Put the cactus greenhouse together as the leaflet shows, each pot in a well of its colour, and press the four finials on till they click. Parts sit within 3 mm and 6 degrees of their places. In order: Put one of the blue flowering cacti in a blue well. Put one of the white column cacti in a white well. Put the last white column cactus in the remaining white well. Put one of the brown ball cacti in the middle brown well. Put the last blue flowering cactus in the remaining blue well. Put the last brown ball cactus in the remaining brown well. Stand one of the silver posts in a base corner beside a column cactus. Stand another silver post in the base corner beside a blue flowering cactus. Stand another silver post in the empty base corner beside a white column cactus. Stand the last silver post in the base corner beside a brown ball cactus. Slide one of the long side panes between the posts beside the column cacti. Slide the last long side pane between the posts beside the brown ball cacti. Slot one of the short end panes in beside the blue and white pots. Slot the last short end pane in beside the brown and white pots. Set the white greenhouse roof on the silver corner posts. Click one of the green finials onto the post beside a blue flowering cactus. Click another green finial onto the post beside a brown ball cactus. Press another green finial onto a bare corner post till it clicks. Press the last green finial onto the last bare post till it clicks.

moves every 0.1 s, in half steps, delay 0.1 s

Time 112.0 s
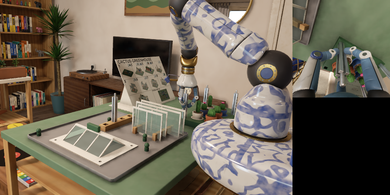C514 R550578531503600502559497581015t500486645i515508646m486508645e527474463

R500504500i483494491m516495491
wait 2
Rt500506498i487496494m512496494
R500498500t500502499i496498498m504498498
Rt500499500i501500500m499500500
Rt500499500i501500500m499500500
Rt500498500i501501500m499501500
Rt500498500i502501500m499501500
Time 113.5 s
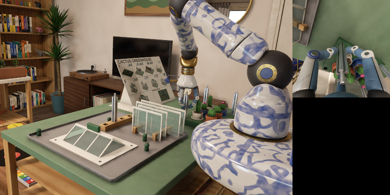C514 R550575531503600502559497581028t500479645i519511646m481511646e528471461

R497418498
R480422495
R458438490e490484465
R428464482
R405488473497500501500t500499500
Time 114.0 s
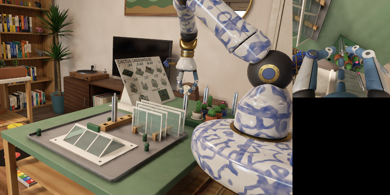C514 R544556529502600503559496581032t500476646i521512646m479512647e528465452

R394498472
R392500471
R392500471499500502500
R392500471e468520471
R395500470e469524473
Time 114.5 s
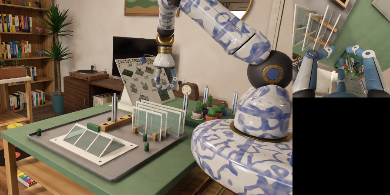C514 R513556521502600501559498580032t500475646i521512646m479512647e520468443

R392498471498500503500e473524478
R392498471
R396500473
R395500470
R399500472
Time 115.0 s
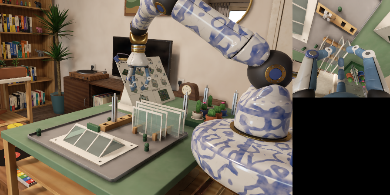C514 R484556513501600501559499580032t500475646i521512646m479512647e513476439

R416506478498500503500
R438512483
R468510491
R489504499
hold
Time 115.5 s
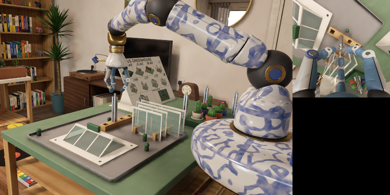C514 R470557509500600500559500580032t500475646i521512646m479512647e510481440

hold
hold
R500518500502502501500
R499542502
R499560502e485532498
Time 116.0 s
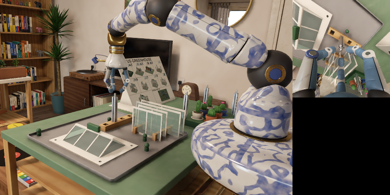C514 R470560510500600500560500580032t500475646i521512646m479512647e509483440

R499566502
R500566500
R501560498
R503544499
R500530500
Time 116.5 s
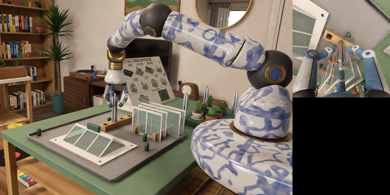C514 R470577510500600500560500580032t500475646i521512646m479512647e506490441

R500514500
R500504500
hold
hold
R500500500t500502500i498499500m503498500
R500502500t500504500i496498500m505497500
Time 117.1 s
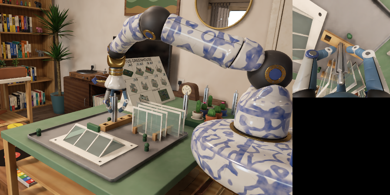C514 R470580510500600501560500580031t500476646i520512646m480512647e506491441

hold
Rt500504500i496498500m505497499
Rt500504500i496498500m503498499
Rt500504500m502499500
Rt500501500i498499499m503498499
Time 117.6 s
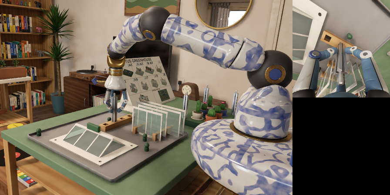C514 R470580510500600501560500580020t500482646i516509647m484509647e506491441

R500496500t500504498i493496496m509495496
R502476501t500509495i487493492m515492492
R502448501t500511494i485492491m516492491
R501422498t500509495i485493492
R503404499
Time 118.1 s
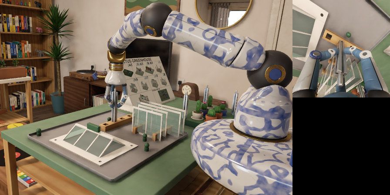C514 R470568510499600501560500580016t500484645i515507645m486507646e508486440

R516396500e519454488
R534400501501500498500
R563426499i486494493
R592454500
R608478497498498499500
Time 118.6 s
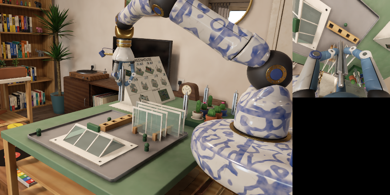C514 R483549510499600501560499580016t500484645i515507645m486507646e514472435

R612492497
R614500498e529460486
R614500498
R614500498
R614500498
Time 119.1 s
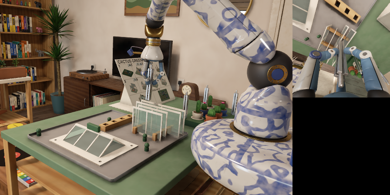C514 R516548509499600501559500581016t500484645i515507645m486507646e524459432

R616500499
R614502498e534474510
R614506498e532480513
R613510500
R611520499499498497500
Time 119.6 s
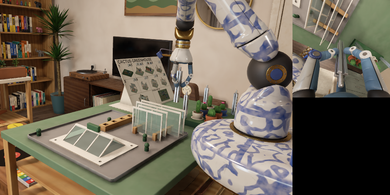C514 R543549508499600501559500581016t500484645i515507645m486507646e534452435

R609530498
R605540498
R601546500
R599550499i485495493m516494491e520510558
R595552499e521516560
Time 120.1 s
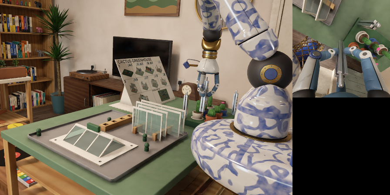C514 R570560508500600500559500581016t500484645i515508645m486507646e542451447

R574550499
R548544500
R522524498
R507508499
hold
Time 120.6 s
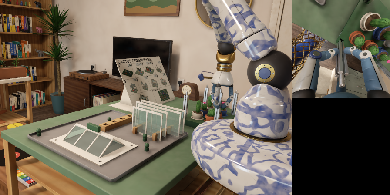C514 R582569507500600500559500581016t500485644i515508645m486507646e545454457

hold
Rt500507497
hold
hold
R498512499502504497500
R496526500503506495500
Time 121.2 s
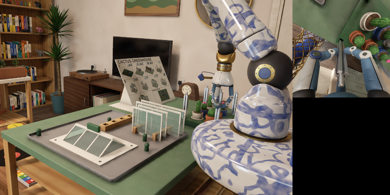C514 R582569508500600500559499581016t500484645i515508645m486507646e545455457

R496528500502504497500
R500520500
R501510498
hold
hold
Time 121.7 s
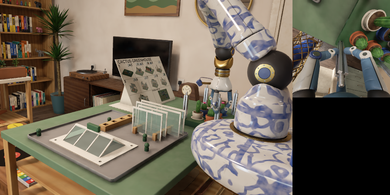C514 R581575507503600501561497579016t500484645i515508645m486507646e543457459

hold
R500508500
R500516500
R499520502
R500518500
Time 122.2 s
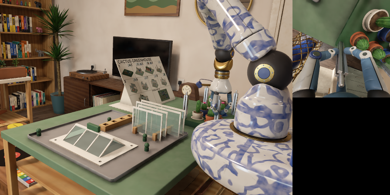C514 R581578508503600501561497579016t500484645i515508645m486507646e543458461

R500512500
R500504500
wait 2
R500498500t500505498i488496495m513495494
Rt500502499i496499498m504498498
R500498500t500499500i501500500m499500500
R500494500t500499500i501501500m499501500
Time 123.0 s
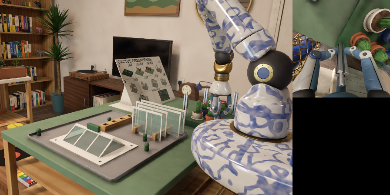C514 R581579508503600501561497579017t500484645i516508646m486507646e544459462

R500472500t500498500i501501500m499501500
R500446500t500498500i501501500m499501500
R501426498t500499500e496472454
R500418500
R500424500
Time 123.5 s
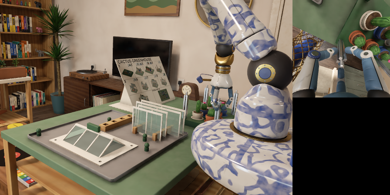C514 R581567507502600502561497579022t500481645i518509646m483509646e544452452

R500438500t500499500m498501500
R500464500t500498501i501501500m497502500
Rt500497501i502502500
Rt500497501m498502500
hold
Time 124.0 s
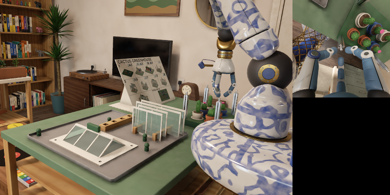C514 R581556507503600502561497579027t500479646i519510646m481510646e545449447

R500498500i501501501m500500501
R484498500m501500500
R458500497t500504499i495497498m505497498
R432500494497500501500t500502501i498499500m503499500
R413500492496500502500t500502500i497498499m503498499
